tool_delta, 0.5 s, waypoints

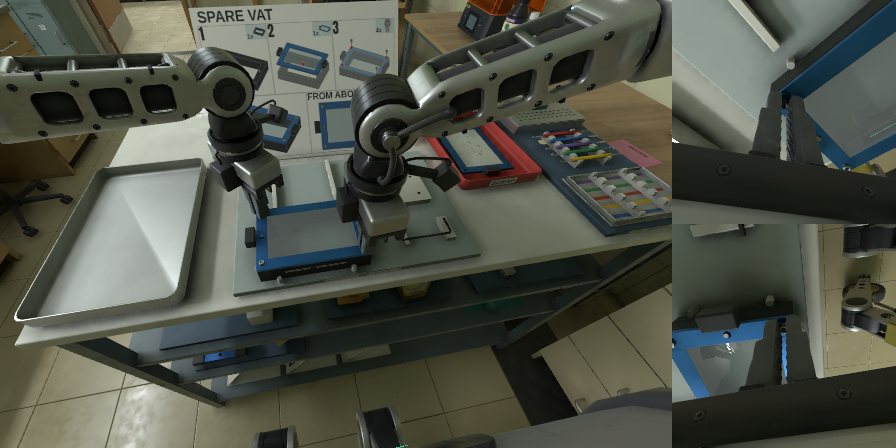R 47 349 251, 0 100 1, 25 0 -97, 6. L -131 350 325, 0 100 -1, 72 -1 -69, 7. Base. Head -10 50. Camera 412, 0 77 64, 100 0 0

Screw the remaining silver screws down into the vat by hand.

R499501500500499411513 L501500500500501412515 B500500500
